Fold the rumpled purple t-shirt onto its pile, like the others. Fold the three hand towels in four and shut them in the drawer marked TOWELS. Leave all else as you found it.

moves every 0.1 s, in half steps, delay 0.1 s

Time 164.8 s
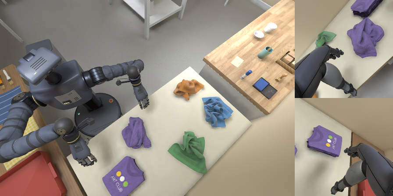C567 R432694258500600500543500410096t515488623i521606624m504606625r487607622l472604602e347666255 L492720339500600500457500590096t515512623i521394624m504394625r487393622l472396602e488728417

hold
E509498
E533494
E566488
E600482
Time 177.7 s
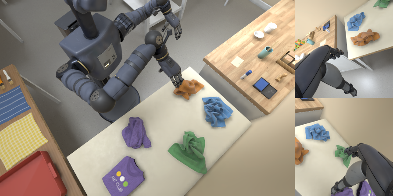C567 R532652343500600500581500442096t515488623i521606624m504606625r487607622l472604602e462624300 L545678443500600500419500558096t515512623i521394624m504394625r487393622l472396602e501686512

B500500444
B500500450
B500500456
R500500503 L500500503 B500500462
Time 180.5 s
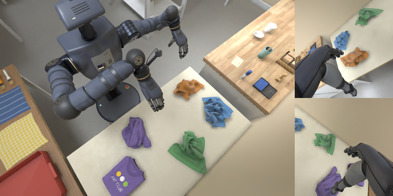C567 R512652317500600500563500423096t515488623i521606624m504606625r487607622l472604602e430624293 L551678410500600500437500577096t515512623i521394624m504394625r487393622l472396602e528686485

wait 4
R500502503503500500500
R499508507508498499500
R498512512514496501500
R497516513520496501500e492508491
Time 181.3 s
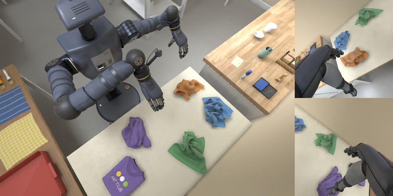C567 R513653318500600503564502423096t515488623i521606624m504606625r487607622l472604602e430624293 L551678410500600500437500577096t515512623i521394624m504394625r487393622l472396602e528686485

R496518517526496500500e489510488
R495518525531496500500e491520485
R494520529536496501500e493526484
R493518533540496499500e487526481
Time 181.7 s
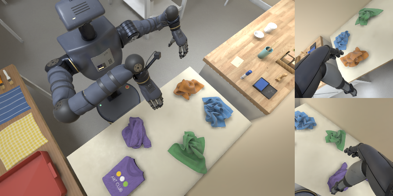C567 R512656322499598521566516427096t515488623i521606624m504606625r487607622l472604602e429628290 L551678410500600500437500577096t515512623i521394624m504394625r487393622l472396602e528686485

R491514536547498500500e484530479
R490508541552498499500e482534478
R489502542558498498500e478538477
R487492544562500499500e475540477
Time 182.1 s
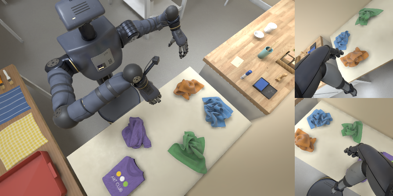C567 R510659332499585553568539438096t515488623i521606624m504606625r487607622l472604602e425634286 L551678410500600500437500577096t515512623i521394624m504394625r487393622l472396602e528686485

R486480540567504500500e475544477
R487468535571506499500e472546477
R486456527575508500500e466548478
R486446514578510502500e465554479
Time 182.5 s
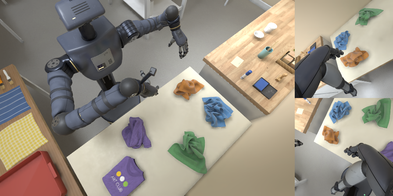C567 R508654342501550587567564463096t515488623i521606624m504606625r487607622l472604602e420643281 L551678410500600500437500577096t515512623i521394624m504394625r487393622l472396602e528686485

R487436500581514505500e466554482
R487428484586514506500e457556483
R487424469589514508500e457554486
R487426453588514512500e459556490
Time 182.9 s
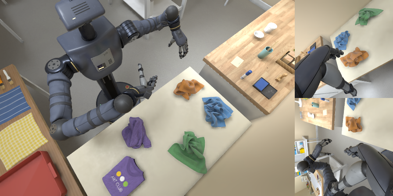C567 R505638343509491599563577501096t515488623i521606624m504606625r487607622l472604602e412654277 L551678410500600500437500577096t515512623i521394624m504394625r487393622l472396602e528686485

R485430439587512514500e459554493
R483436432587508514500e461556497
R481446428585504516500e462556500
R478456425584500517500e466556503
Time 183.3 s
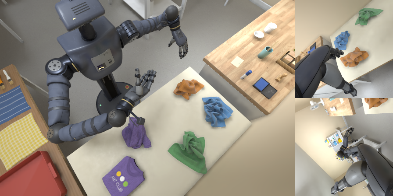C567 R502620330522435573558568544096t515488623i521606624m504606625r487607622l472604602e403666275 L551678410500600500437500577096t515512623i521394624m504394625r487393622l472396602e528686485

R477466427581494517500e469554506
R477474430580488516500e471550507
R476484431578486515500e474550510
R478494433577482516500e477552512
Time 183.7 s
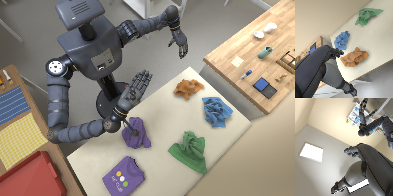C567 R498611312531408524548537580096t515488623i521606624m504606625r487607622l472604602e396676276 L551678410500600500437500577096t515512623i521394624m504394625r487393622l472396602e528686485

R480504432576480518500e477550515
R483518426576480518500e473550517
R483534419576482521500e466550519
R485554408577484526500e457550521
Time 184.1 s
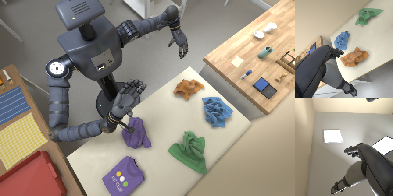C567 R494612295544414476534491594096t515488623i521606624m504606625r487607622l472604602e390687279 L551678410500600500437500577096t515512623i521394624m504394625r487393622l472396602e528686485

R484578396577486532500e444550527
R476608387579488539500e429548533
R463628387575492544500
R450636400569496546500
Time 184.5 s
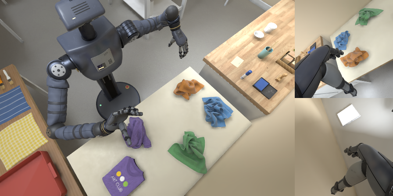C567 R492631271566453441532447579096t515488623i521606624m504606625r487607622l472604602e378697284 L551678410500600500437500577096t515512623i521394624m504394625r487393622l472396602e528686485

R440634415563498546500
R434630433557496544500
R427622451554496541500e415488531
R423610465552496540500e430494536
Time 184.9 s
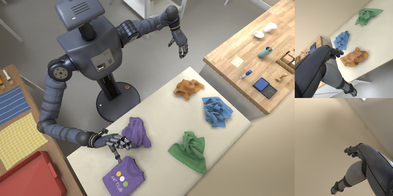C567 R480662253575508434551430550096t515488623i521606624m504606625r487607622l472604602e359700292 L551678410500600500437500577096t515512623i521394624m504394625r487393622l472396602e528686485

R421600479549496538500e437488533
R424584492547496534500e439472525
R428572503546496532500e444468521
R433558512543494530500e450464516
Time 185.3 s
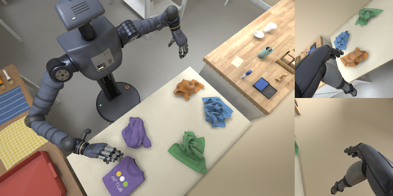C567 R463685249569551448569433526096t515488623i521606624m504606625r487607622l472604602e344697299 L551678410500600500437500577096t515512623i521394624m504394625r487393622l472396602e528686485

R438544519540494527500e457464514
R444534521537496525500
R450526524535496521500
R456520526530496517500
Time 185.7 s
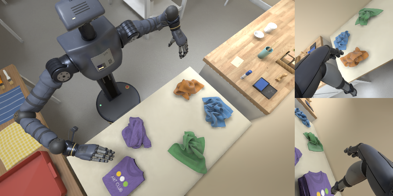C567 R449697253557576470581443510096t515488623i521606624m504606625r487607622l472604602e335689302 L551678410500600500437500577096t515512623i521394624m504394625r487393622l472396602e528686485

R463514524526496516500
R469508522523496516500
R474506520520496514500
R479504516518496510500
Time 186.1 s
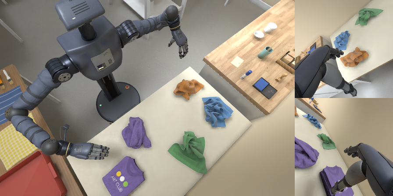C567 R440700259548587488588452501096t515488623i521606624m504606625r487607622l472604602e330682304 L551678410500600500437500577096t515512623i521394624m504394625r487393622l472396602e528686485

R484502513512496507500
R490500510508498506500
R495500506
R497500503503500500500
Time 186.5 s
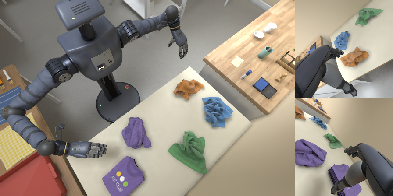C567 R436701262543590498590457499096t515488623i521606624m504606625r487607622l472604602e329679304 L551678410500600500437500577096t515512623i521394624m504394625r487393622l472396602e528686485

hold
hold
hold
hold
L501504498499498502500
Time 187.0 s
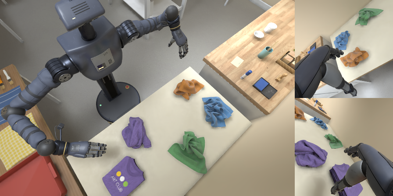C567 R436701263543590499590457499096t515488623i521606624m504606625r487607622l472604602e328680304 L551678410500600500437500577096t515512623i521394624m504394625r487393622l472396602e528686485

L503510497499498504500
L504516495499496504500e499512494
L506520492498496506500e500520487
L507524488498494509500e500522487
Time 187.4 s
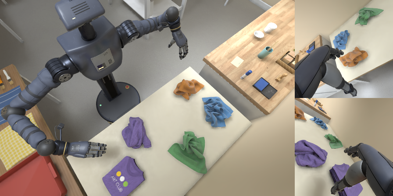C567 R436701263543590499590457499096t515488623i521606624m504606625r487607622l472604602e328680304 L551680409498600499435499576096t515512623i521394624m504394625r487393622l472396602e528687484

L507530485497494510500e497524487
L505536484497492510500e497530485
L505540478497492513500e498532483
L504544473497492513500e499534476
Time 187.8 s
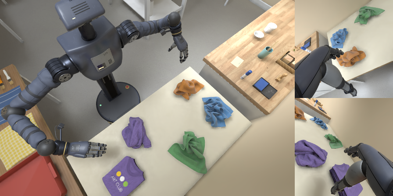C567 R436701263543590499590457499096t515488623i521606624m504606625r487607622l472604602e328680304 L552686406490600497432496573096t515512623i521394624m504394625r487393622l472396602e528693481

L501548467497494513500e498538470
L496552461497494516500e499540466
L492554452497494516500e500540462
L489554444499496514500e501542457
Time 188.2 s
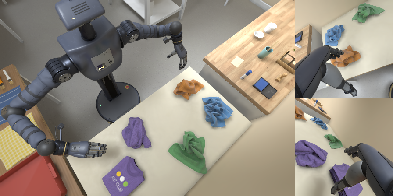C567 R436701263543590499590457499096t515488623i521606624m504606625r487607622l472604602e328680304 L552698398478597494429488569096t515512623i521394624m504394625r487393622l472396602e528703473

L483554439499498514500e501542452
L476552431498500512500e502540447
L470550426498502512500e501540442
L462546420500504510500e502536437
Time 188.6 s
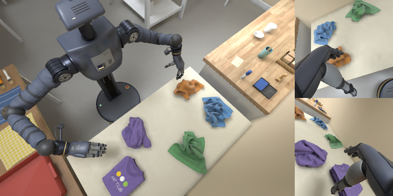C567 R436701263543590499590457499096t515488623i521606624m504606625r487607622l472604602e328680304 L548708386469595494430482569096t515512623i521394624m504394625r487393622l472396602e528709465

L456544415501506508500e503532433
L448538411501508506500e504528429
L441534411500508503500
L436528411502510501500
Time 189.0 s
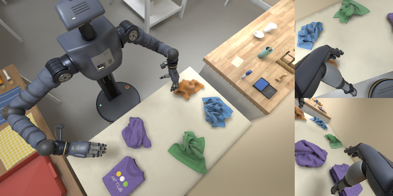C567 R436701263543590499590457499096t515488623i521606624m504606625r487607622l472604602e328680304 L539718367463593496434477572096t515512623i521394624m504394625r487393622l472396602e529716450

R500500500 L432522413501512498500
L429516416499514494500e504508426
L425514421498514493500e507500428
L425510428499514492500e504498429
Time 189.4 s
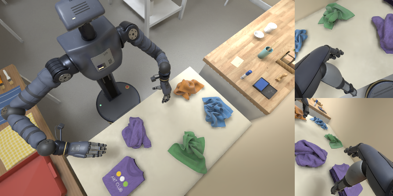C567 R436701263543590499590457499096t515488623i521606624m504606625r487607622l472604602e328680304 L524723349464593500441477577096t515512623i521394624m504394625r487393622l472396602e530719433

L424506435499516489500e503496427
L426504442499516486500e502490432
L429504447497514485500e501488436
L434502454497514485500e500486440
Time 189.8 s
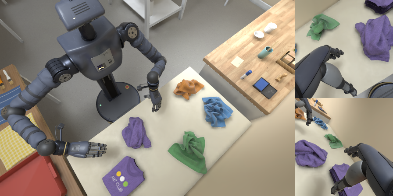C567 R436701263543590499590457499096t515488623i521606624m504606625r487607622l472604602e328680304 L508725334472596504448482583096t515512623i521394624m504394625r487393622l472396602e531718417

L438502462497514485500e500484443
L441502468495512483500e499484448
L447502473494512485500e498484455
L457500477496512486500e499482460
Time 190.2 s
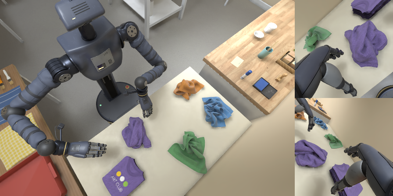C567 R436701263543590499590457499096t515488623i521606624m504606625r487607622l472604602e328680304 L495725325485599504455490589096t515512623i521394624m504394625r487393622l472396602e530715404

L463500482497510487500e498484465
L467502486496508489500e497486469
L473502488496506489500e499488476
L479502491496506492500e500490482
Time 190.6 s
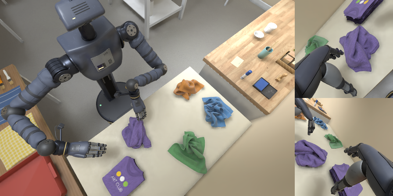C567 R436701263543590499590457499096t515488623i521606624m504606625r487607622l472604602e328680304 L487726321495600502461496592096t515512623i521394624m504394625r487393622l472396602e530711396

L487500494498504496500e500492487
L491500498500502497500
hold
L500500500
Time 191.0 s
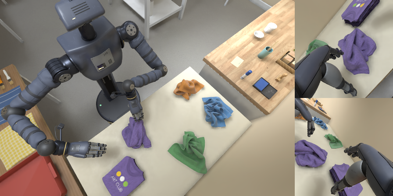C567 R436701263543590499590457499096t515488623i521606624m504606625r487607622l472604602e328680304 L483726319500600500464500593096t515512623i521394624m504394625r487393622l472396602e530710393

hold
hold
L497508497500502500500t500499500i500501500m500502500r500502500l500501501
L491516495500504500500t500490501i500510501m500510500r500510500l500507504
L486524491500508500500t500488501i500513501m500512500r500512500l500508504
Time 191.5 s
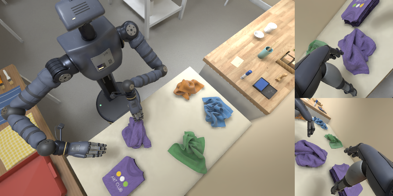C567 R436701263543590499590457499096t515488623i521606624m504606625r487607622l472604602e328680304 L483727319500600500464500593096t515512623i521395624m504394625r487394622l472396602e529710393

L486528491500508500500t500485501i500513501m500512500r500512500l501508504
L488532490499508502500t500487500i500512500m500512500r500512500l501508503
L489532491497510500500t500488500i500511500m500512500r500512500l500508503
L492532494498510499500t500488500i500510500m500512500r500512500l500509502
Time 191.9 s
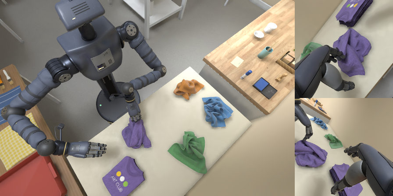C567 R436701263543590499590457499096t515488623i521606624m504606625r487607622l472604602e328680304 L480733317500600500470500595069t515495625i521412626m504410625r488409622l473406607e528712394

L493534496500508500500t500490500i500510500m500512500r500511500l500514501
L497536497t500492500i500504500m500501500r500505500l500509500
L500536497t500501500i500503500m500502500r500502500l500500499
L498532499t500499500i500503500m500502500r500505500l500504500
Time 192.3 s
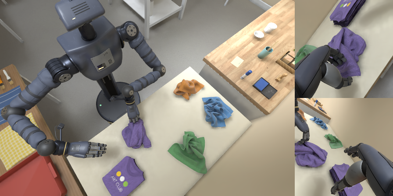C567 R436701263543590499590457499096t515488623i521606624m504606625r487607622l472604602e328680304 L479740316500600500475500597044t515482624i521424626m504423625r488423622l473421610e527714396

L498528499t501486497i500510498m500507499r500507500l500507500
L500522500t500498500i500501500m500503500r500501500l500503500e502500507
L500516500
hold
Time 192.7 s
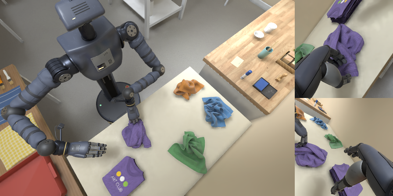C567 R436701263543590499590457499096t515488623i521606624m504606625r487607622l472604602e328680304 L479746315500600500475500597032t516475623i521430625m504427625r488428622l472426609e527715398

L500502500
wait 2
L500502500
L500506500
L500510500500502500500
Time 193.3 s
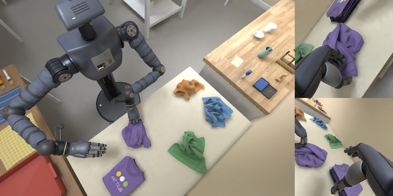C567 R436701263543590499590457499096t515488623i521606624m504606625r487607622l472604602e328680304 L479747315500600500475500597040t515481624i521426626m504426625r488425622l472423609e527715398

L500510500
L500510500
L500510500
L500510500
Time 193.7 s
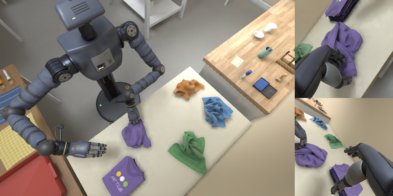C567 R436701263543590499590457499096t515488623i521606624m504606625r487607622l472604602e328680304 L479750315500600500476500597040t515481624i521426626m504426625r488425622l472423609e527716399

L500510503
L500512503
L500512500
L500512500
